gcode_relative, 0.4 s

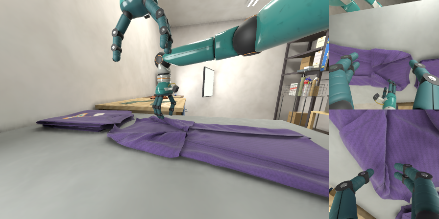R 623 -287 57, 1 -7 -100, -24 97 -7, 46, tips 0 -32 146, 12 30 147, -12 30 147. L 444 -119 259, -14 6 -99, 76 65 -6, 115, tips 0 67 145, 12 -65 146, -12 -65 147. Base. Head -28 10. Camera 178 -44 169, 87 -46 -17, -47 -88 0

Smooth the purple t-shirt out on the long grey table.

T1 G91 G1 X-0.1 Y0.0 Z-2.0 A0.0 B0.0 C0.3 S46.2
